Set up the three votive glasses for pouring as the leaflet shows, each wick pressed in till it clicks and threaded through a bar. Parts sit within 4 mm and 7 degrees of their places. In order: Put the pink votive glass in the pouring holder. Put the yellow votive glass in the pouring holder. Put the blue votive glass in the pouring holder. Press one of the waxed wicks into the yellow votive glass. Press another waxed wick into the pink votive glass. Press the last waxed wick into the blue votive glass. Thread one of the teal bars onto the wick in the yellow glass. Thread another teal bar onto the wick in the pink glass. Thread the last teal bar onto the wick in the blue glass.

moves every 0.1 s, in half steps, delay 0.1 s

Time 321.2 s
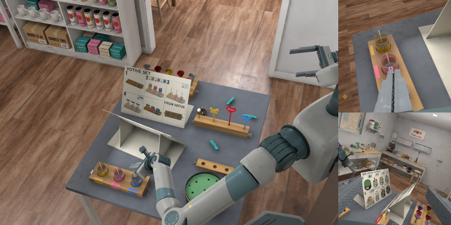C548 R628780567400508501499482598128e730843531 L429868486440571538554500584001e488800379

hold
L503498499
hold
hold
hold
L504496500
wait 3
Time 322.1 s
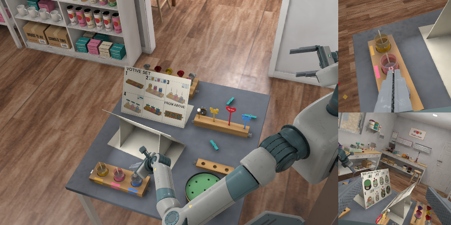C548 R628780567400508501499482598128e730843531 L429868486440570538554500584001e488800380

L503516499
L503534499
L503558499
L503570499
L503570499
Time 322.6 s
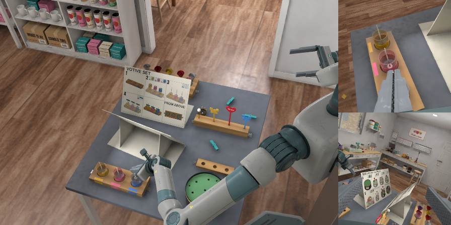C548 R628780567400508501499482598128e730843531 L429875486440571538554500584001e490804380

L503560499500500500500
L503546499e516538512
L503534499e514530508
L504526498e512524507
L503520499
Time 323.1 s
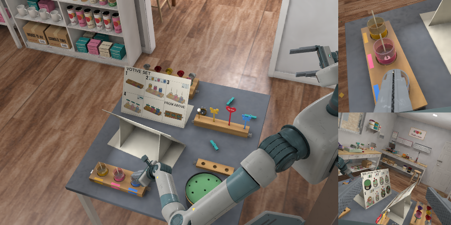C548 R628780567400508501499482598128e730843531 L429886486440571538554500584001e493812383

L504520498
hold
hold
hold
hold
